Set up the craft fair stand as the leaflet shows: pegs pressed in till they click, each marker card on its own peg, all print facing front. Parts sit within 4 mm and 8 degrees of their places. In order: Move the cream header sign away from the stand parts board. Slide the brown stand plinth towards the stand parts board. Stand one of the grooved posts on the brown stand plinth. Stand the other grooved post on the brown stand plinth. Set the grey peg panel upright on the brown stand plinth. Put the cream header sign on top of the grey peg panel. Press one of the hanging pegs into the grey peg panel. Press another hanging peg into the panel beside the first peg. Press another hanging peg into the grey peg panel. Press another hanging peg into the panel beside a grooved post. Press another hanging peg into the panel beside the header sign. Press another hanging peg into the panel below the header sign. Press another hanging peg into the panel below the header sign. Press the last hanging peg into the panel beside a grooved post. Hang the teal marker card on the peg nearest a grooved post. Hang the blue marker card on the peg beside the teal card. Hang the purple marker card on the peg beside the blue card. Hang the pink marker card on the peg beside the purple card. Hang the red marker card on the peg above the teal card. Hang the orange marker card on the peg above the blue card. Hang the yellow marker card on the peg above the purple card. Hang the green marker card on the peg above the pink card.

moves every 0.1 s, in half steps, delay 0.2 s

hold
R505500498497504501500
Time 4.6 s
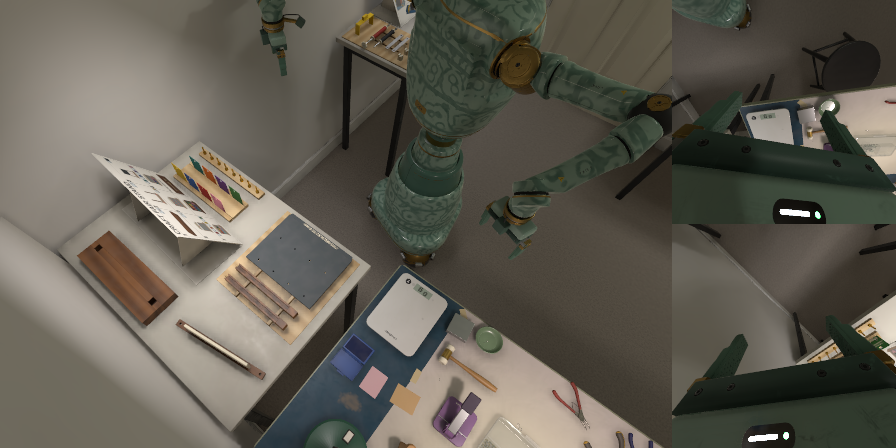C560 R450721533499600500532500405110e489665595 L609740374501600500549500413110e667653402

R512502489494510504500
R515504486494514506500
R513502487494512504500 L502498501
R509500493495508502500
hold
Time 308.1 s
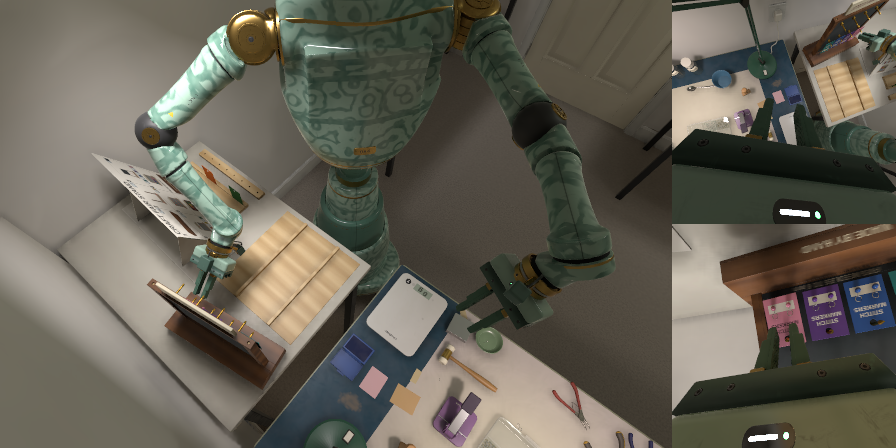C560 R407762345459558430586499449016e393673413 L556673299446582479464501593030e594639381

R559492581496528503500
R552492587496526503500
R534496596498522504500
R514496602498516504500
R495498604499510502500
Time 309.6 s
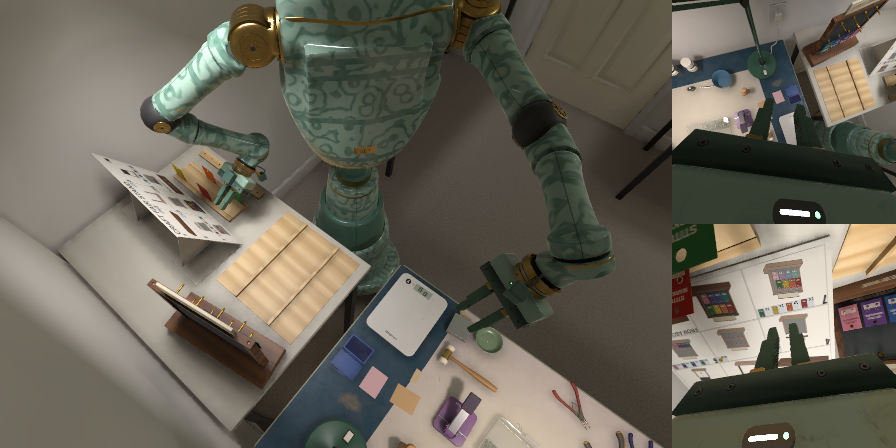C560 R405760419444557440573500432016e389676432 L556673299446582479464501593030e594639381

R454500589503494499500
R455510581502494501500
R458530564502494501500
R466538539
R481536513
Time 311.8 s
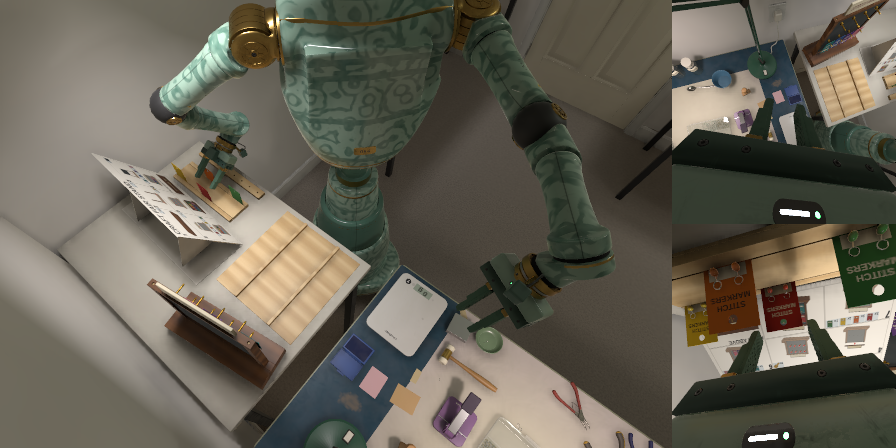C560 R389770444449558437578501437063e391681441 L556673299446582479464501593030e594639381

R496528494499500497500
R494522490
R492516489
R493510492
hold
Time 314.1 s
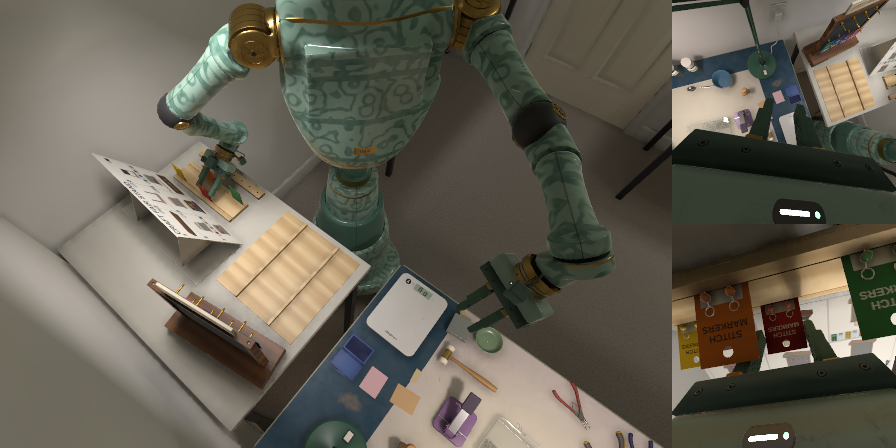C560 R387778441450559437578499437055e394684440 L556673299446582479464501593030e594639381

R503430504
R505414503
R508404497499500502500
R517414477499498502500
R534438447499496502500e481456480
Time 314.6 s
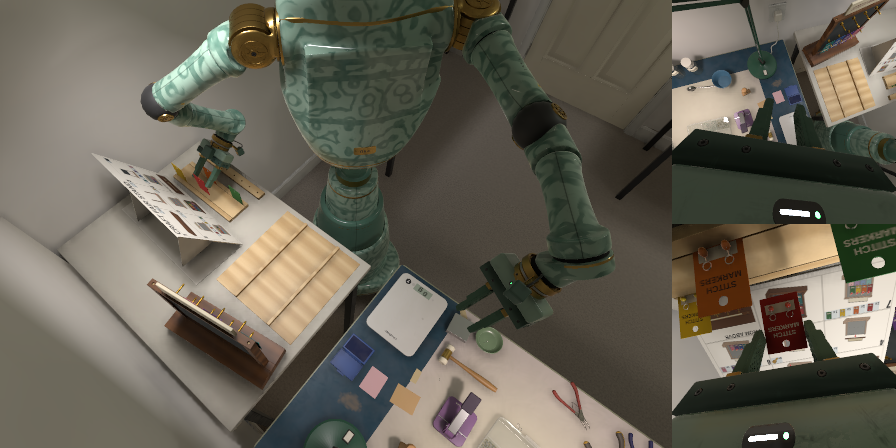C560 R388758442449560438577499436055e385671439 L556673299446582479464501593030e594639381

R546462422e490474473
R550480409497496501500
R551490407497494501500
R552492409498494499500
R552492409
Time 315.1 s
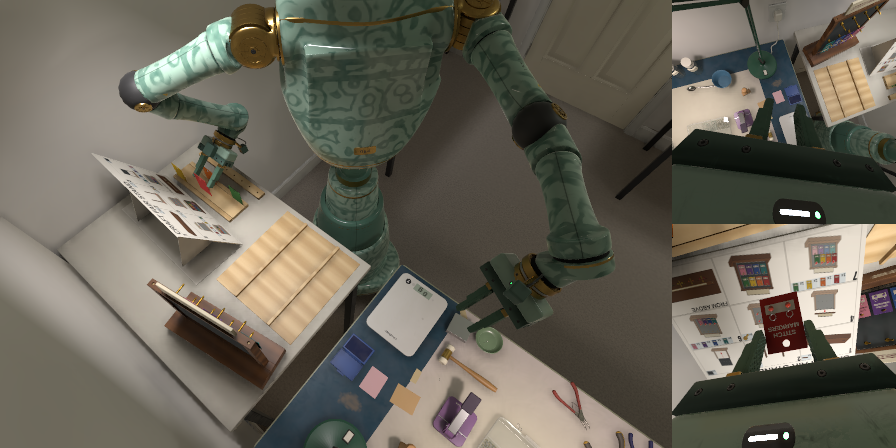C560 R398748424451559436579500439055e382663433 L556673299446582479464501593030e594639381

R552490409500496500500
R553490408500496500500
R552492409498496499500
R552492409498494499500e515516463
R552490409
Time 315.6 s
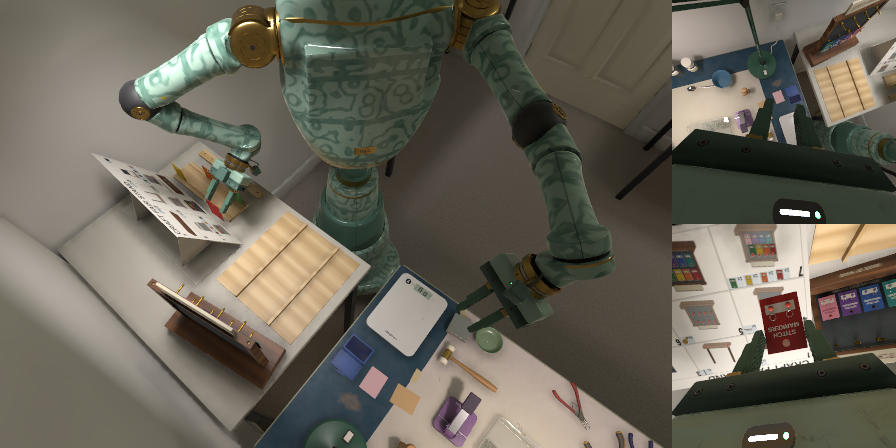C560 R412746400453559434581500441055e384666426 L556673299446582479464501593030e594639381

R550490409501496498500
R552492409501496498500
R552490409498496499500
R549490410498496499500
R550490409500494500500e533516454
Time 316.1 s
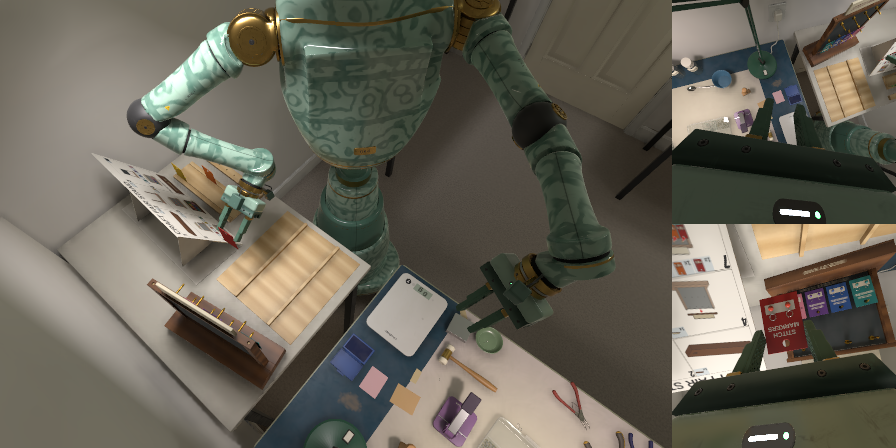C560 R427743372456558432583499445055e390671415 L556673299446582479464501593030e594639381

R552490409e537514451
R552490409499496497500e540514453
R552490409499496497500
R552490409500494500500
R551490411
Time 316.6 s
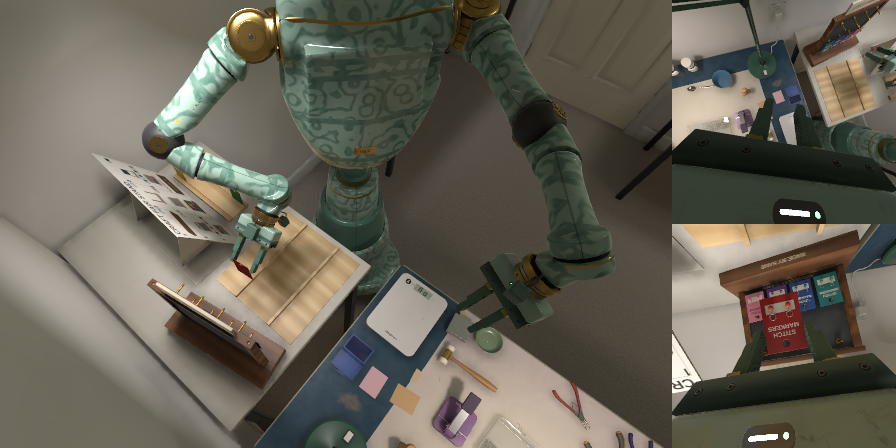C560 R440741350458558430585499448055e401676403 L556673299446582479464501593030e594639381

R539494412499496497500
R520500415
R503504428
R493506455500498500500
R490506475
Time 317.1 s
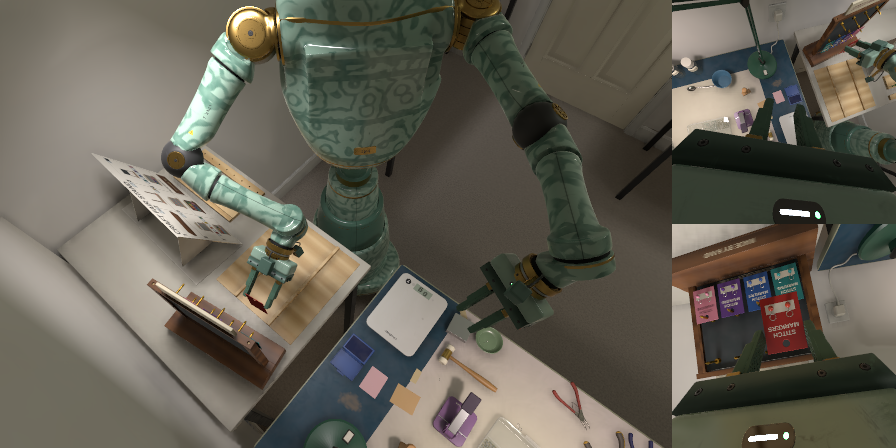C560 R449740326460558429587498450055e412679394 L556673299446582479464501593030e594639381

R491504487
R494502495
R496502498
R496500498
hold
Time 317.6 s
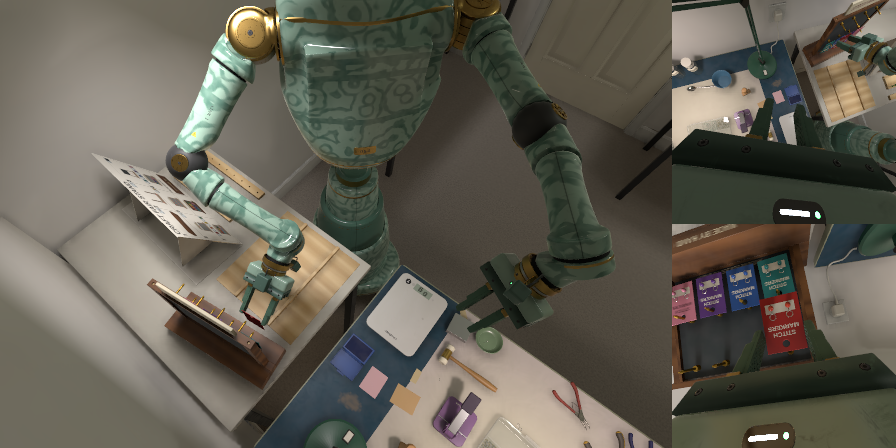C560 R448742320461558429587499451055e412679394 L556673299446582479464501593030e594639381

hold
hold
R498488499e497490492
R496476494
R494478488
R493488488
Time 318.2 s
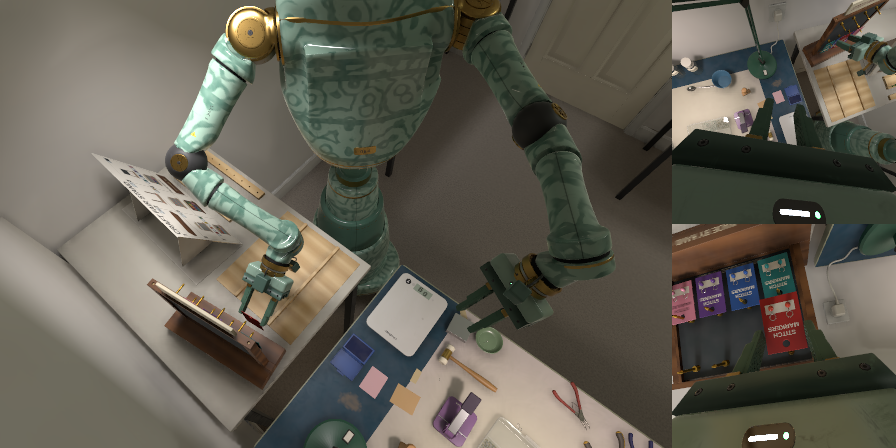C560 R447740319461558429587499451055e411677393 L556673299446582479464501593030e594639381

R491494487499500502500
R492496485
R493498486
R493500488
hold
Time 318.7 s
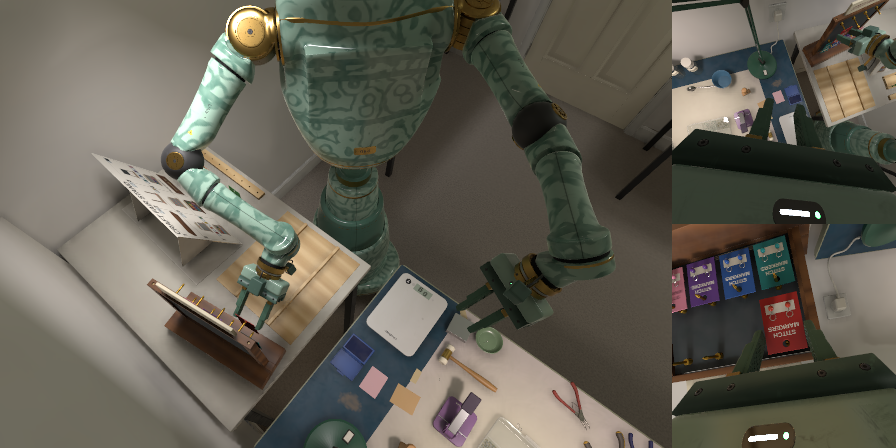C560 R445738316460558429587499451055e411676392 L556673299446582479464501593030e594639381

hold
hold
R500500500500500500510
R500500500500500500507
hold
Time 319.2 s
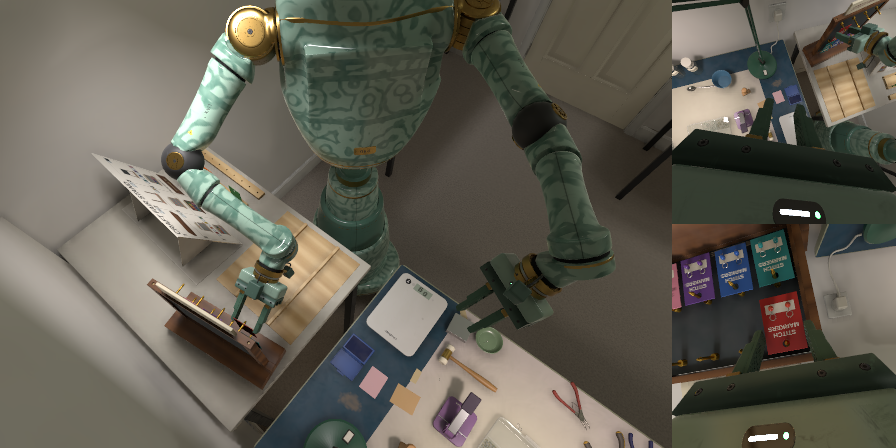C560 R444738314460558429587499451065e411676392 L556673299446582479464501593030e594639381

hold
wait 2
R503496508
R510490520501500498500
R512490521
R506494512
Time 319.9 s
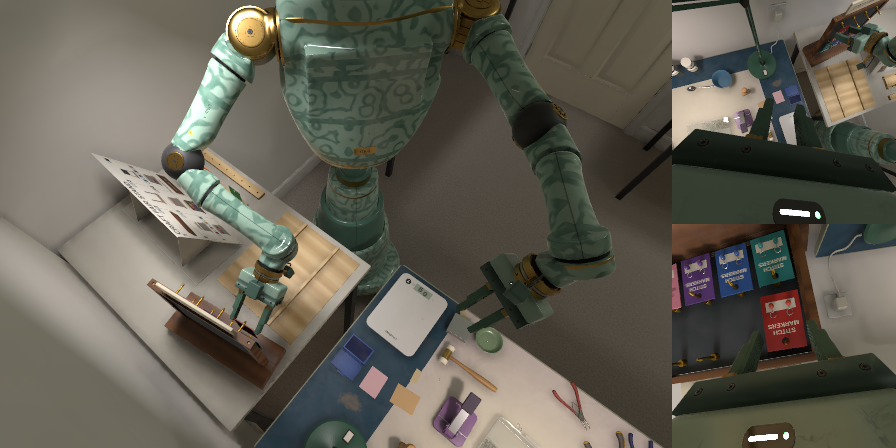C560 R445738315460558429587499451062e411676392 L556673299446582479464501593030e594639381

hold
hold
R500498500500500500460
R500498500500500500460
R499498502500500500466
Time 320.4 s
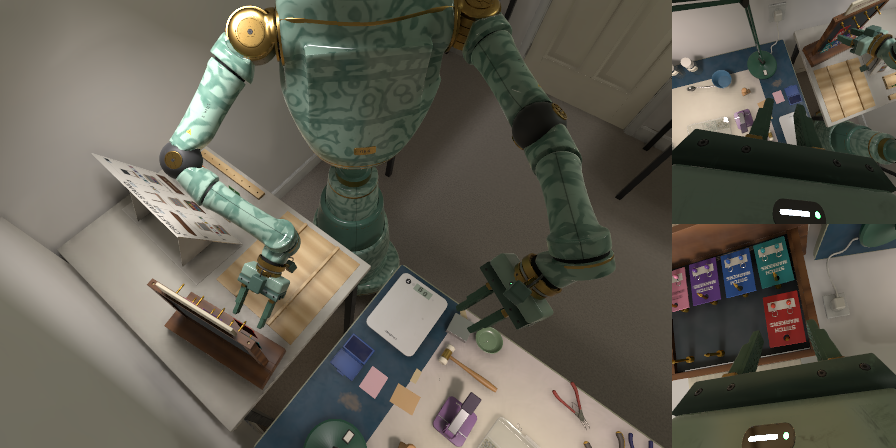C560 R446736317461559429587499451035e410676392 L556673299446582479464501593030e594639381

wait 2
R500500500
hold
R496500494
R493498488
R492498485
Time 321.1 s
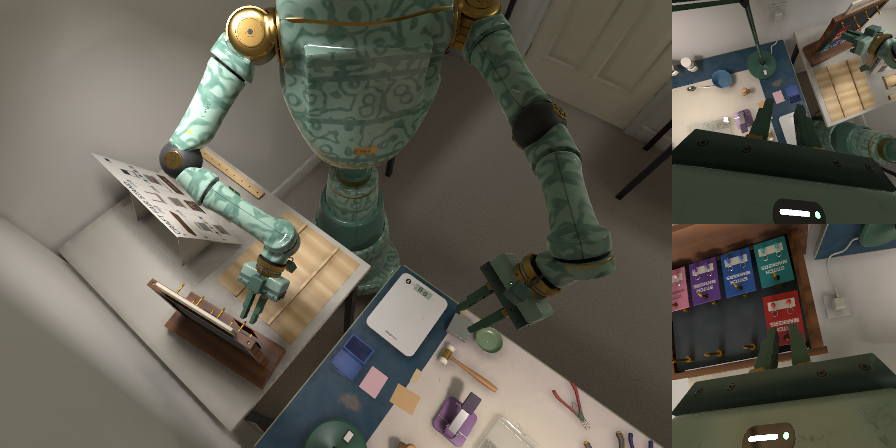C560 R445737317461559429587499451016e410676392 L556673299446582479464501593030e594639381

R493498488
R495500491
R494500493
hold
R501498503
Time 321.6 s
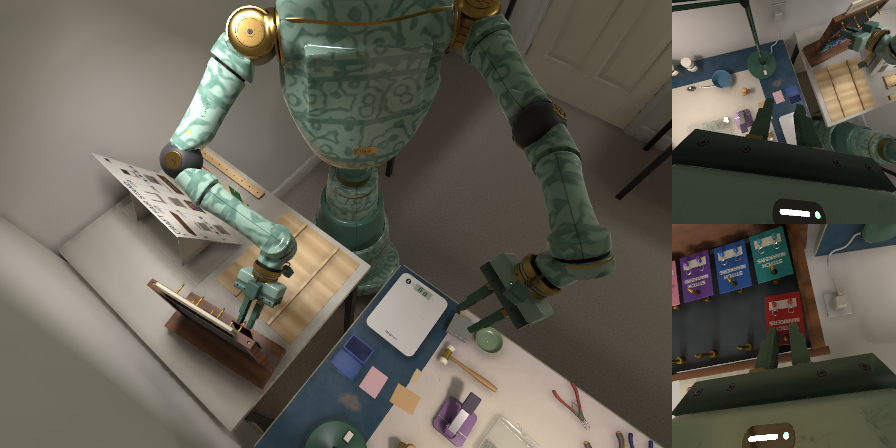C560 R444737313461559429587499451016e411676392 L556673299446582479464501593030e594639381

R513498524
R522500546
R514504569
R500508584500502500500
R481512595500504500500e468496529
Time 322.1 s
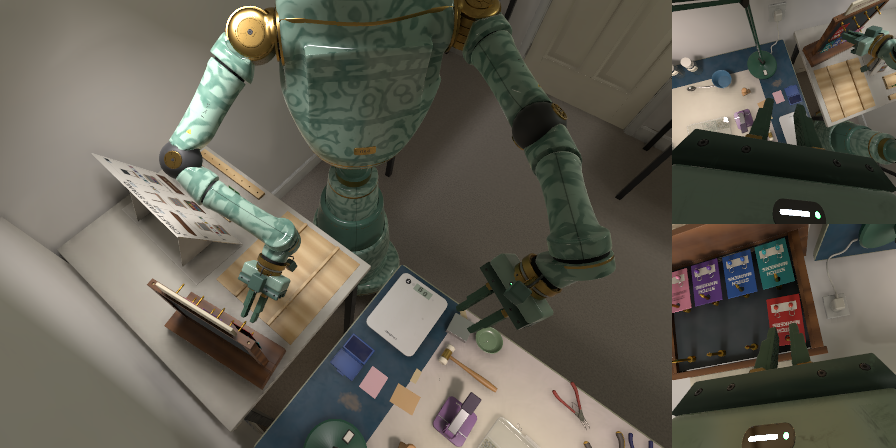C560 R447737322461559429587499451016e409676394 L556673299446582479464500593030e594639381

R467516597e461492535
R459518600501504503500
R459518600
R461516601500504500500
R461516601500504500500
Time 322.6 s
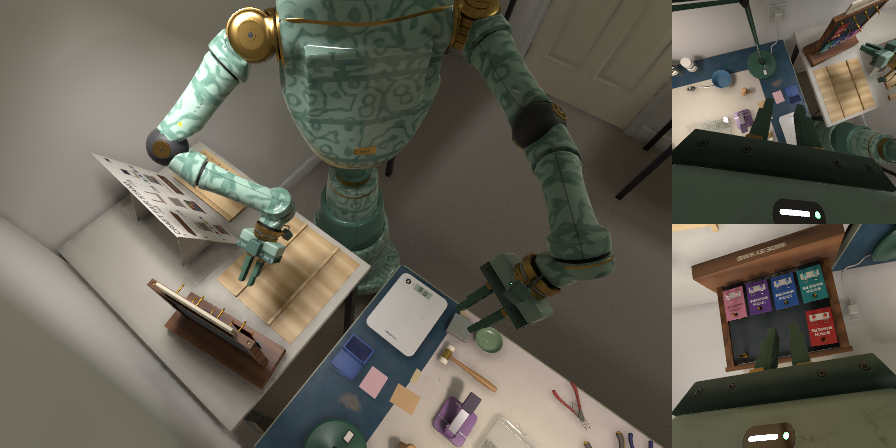C560 R438741351459559430586499449016e399675404 L556673299446582479464500593030e594639381

R459516600500504500500
R459518600499504502500
R462518599499504502500e481492535
R461516601499504502500
R460516598500504500500
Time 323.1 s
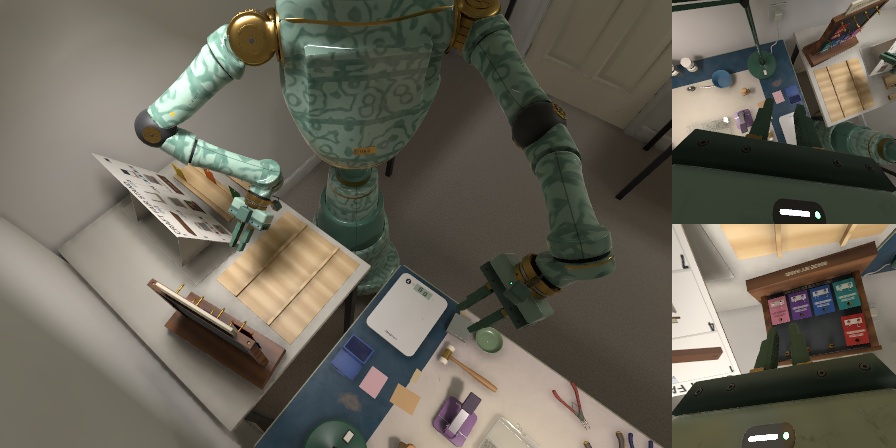C560 R428746375457559432584499446016e391672416 L556673299446582479464500593030e594639381

R460516598502504501500
R460516598501504503500
R462516599499504502500
R462516599500504500500
R459516600500504500500
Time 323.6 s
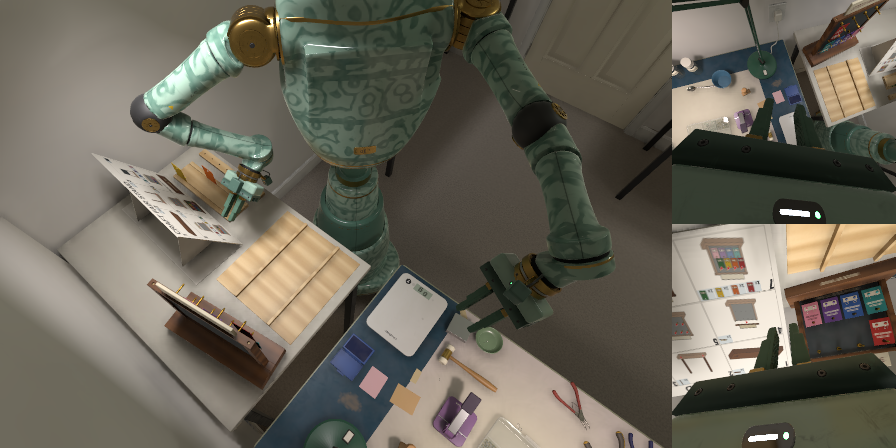C560 R417750402454559433582499443016e387671427 L556673299446582479464500593030e594639381

R459516600e499508526
R462516599500502500500
R461516597502504501500
R462516599501504503500
R462516599499504502500
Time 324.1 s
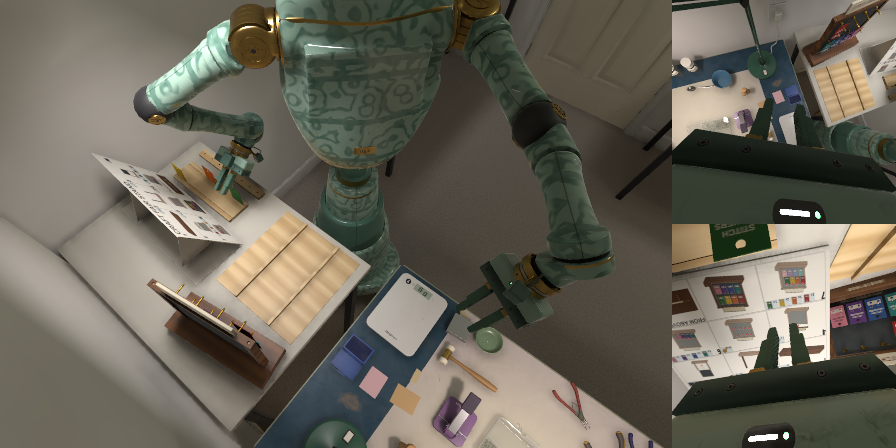C560 R405755431452559435580499440016e387673435 L556673299446582479464501593030e594639381

R460516598500504500500
R460516598e517524535
R461518597502504501500e521528534
R464530580e527532533
R466544562502504501500e529536527
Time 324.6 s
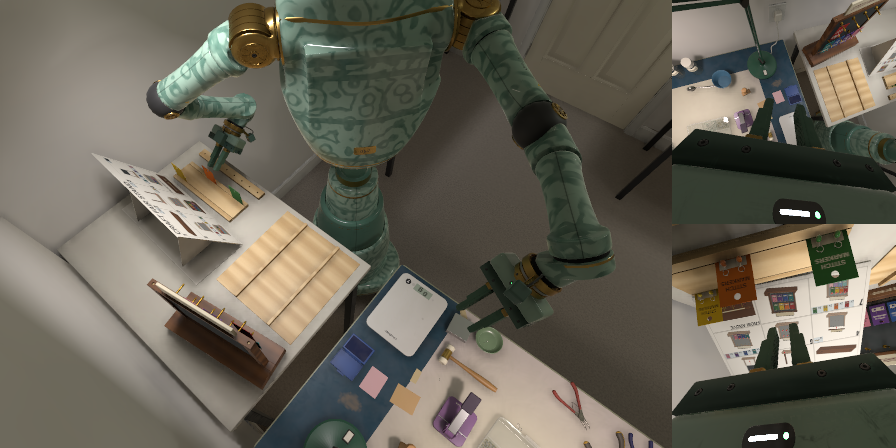C560 R395760458450558436579499438016e391680445 L556673299446582479464501593030e594639381

R476544528
R488534503
R494524495
R497514496
R501508498
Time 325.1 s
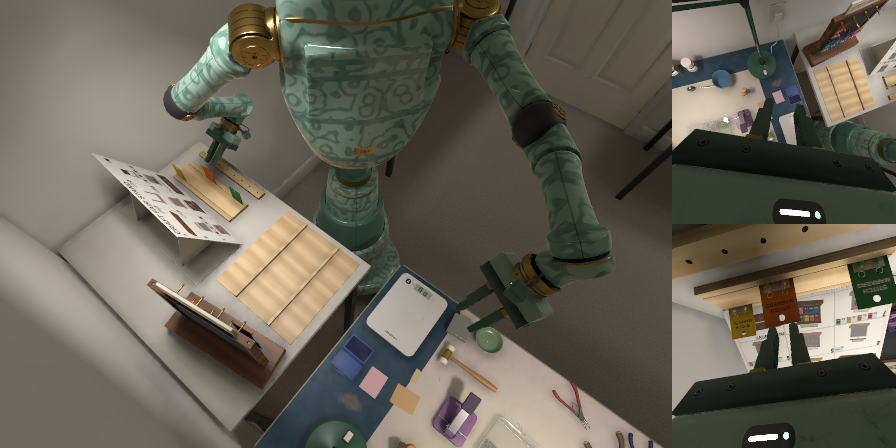C560 R390769463449558437578500437016e396686449 L556673299446582479464501593030e594639381

R500504500
hold
R500500500
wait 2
R500500500500500500540
R500500500500500500540
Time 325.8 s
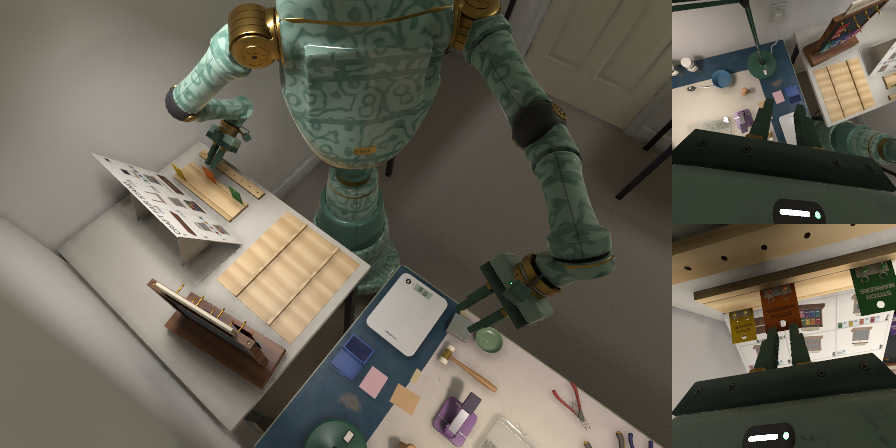C560 R390770463449559437578500437016e397687449 L556673299446582479464501593030e594639381

R500498500500500500527
hold
hold
hold
R500508500498500499500
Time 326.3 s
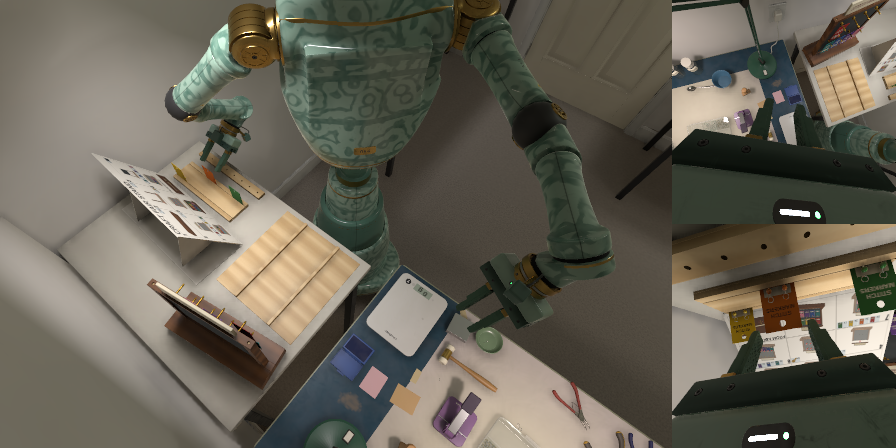C560 R390770463449559437578500437064e397687449 L556673299446582479464501593030e594639381

R500520500499500497500
R498526499499502497500
R493526497
R493522492
R492518489501500498500
R494512490
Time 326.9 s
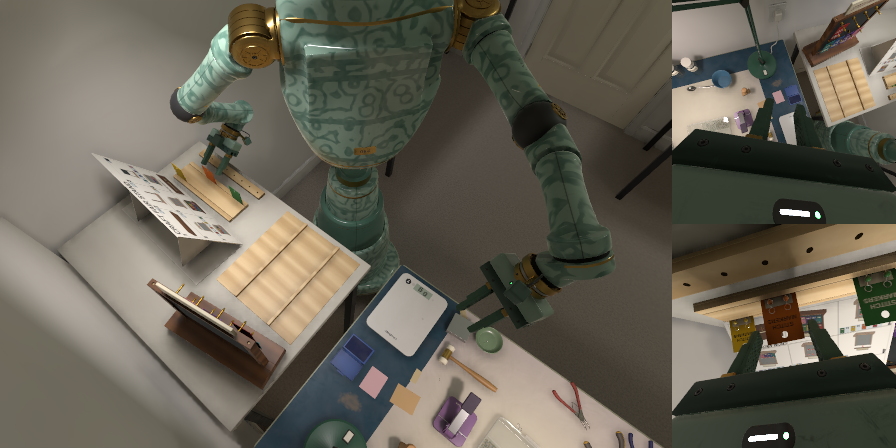C560 R389776462449559437577498437064e400690450 L556673299446582479464501593030e594639381

hold
hold
hold
R500498500500500500497
R500500500500500500496
hold
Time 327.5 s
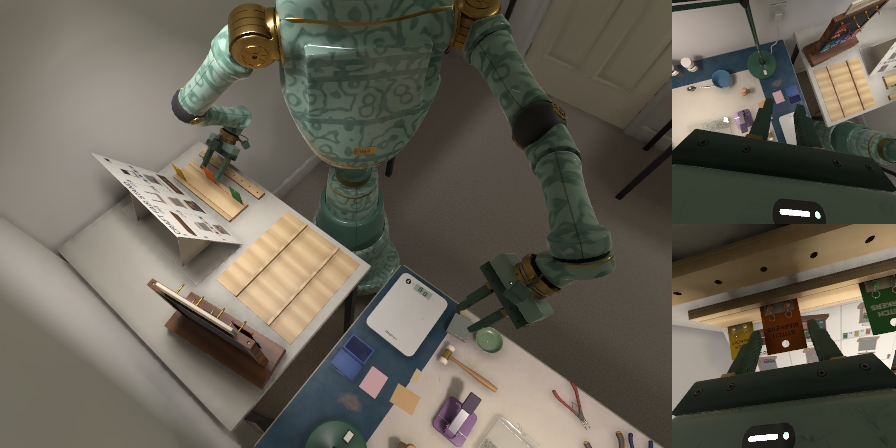C560 R388778460450559437577498436064e400690450 L556673299446582479464501593030e594639381

R499500502500500500497
hold
R500498500500500500497
hold
R500500500500500500497
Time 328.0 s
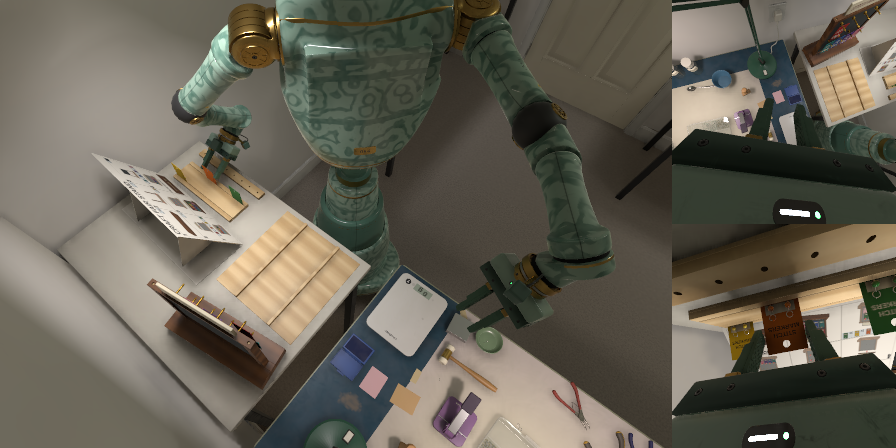C560 R388778460450560437577498436055e400690450 L556673299446582479464501593030e594639381

hold
hold
R500498500500500500496
R500498500500500500508
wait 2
R500492500
R500476500e490490489
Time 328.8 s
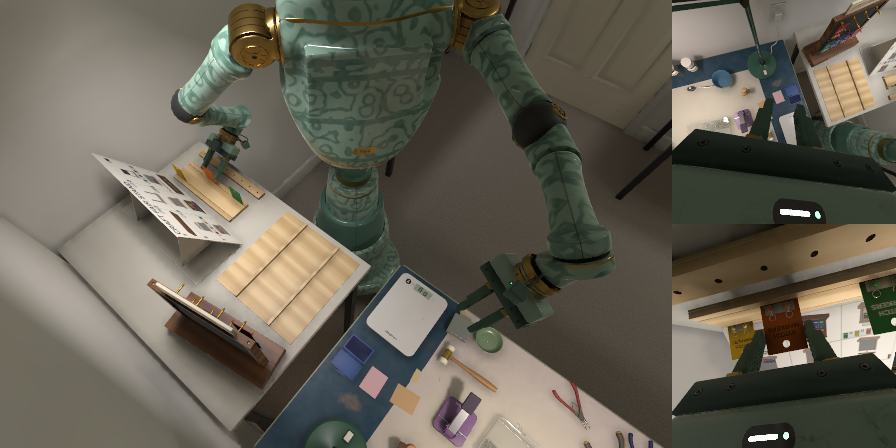C560 R388778460450560437577498436055e399690450 L556673299446582479464501593030e594639381

R501450503
R505426504499500502500
R506410501500498504500
R509402495500498504500
R517412473501496507500e457436497
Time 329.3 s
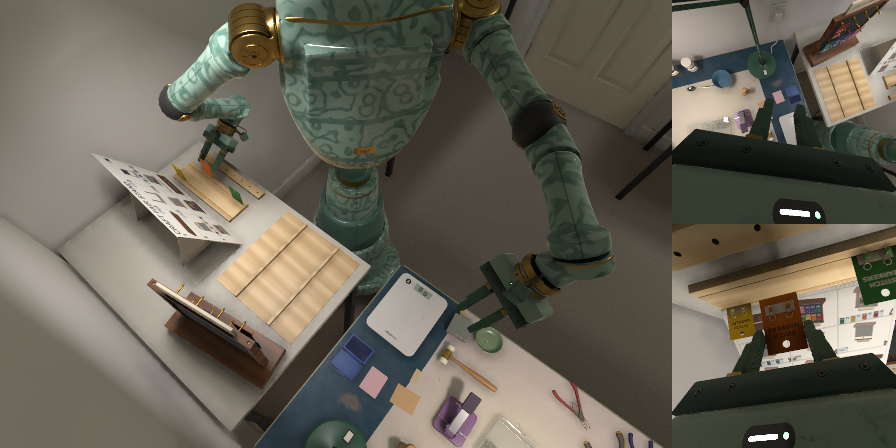C560 R389763461449560438577500436055e392681446 L556673299446582479464501593030e594639381

R531438439503494512500
R538464414505494518500
R541482404505494518500
R543488401506492516500
R543490401508492517500
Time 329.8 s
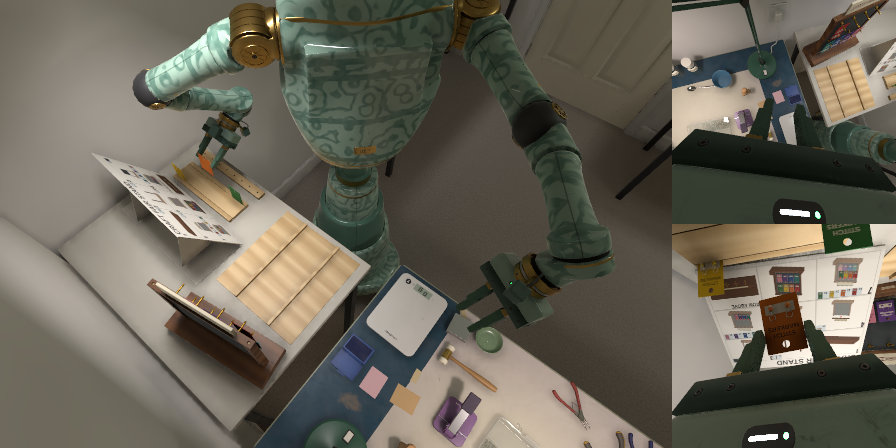C560 R396748444444556439578512439055e384670442 L556673299446582479464501593030e594639381

R542490402508494517500
R542490402506494516500
R544490403506494516500e513520468
R544490403506494516500
R542490402507494514500
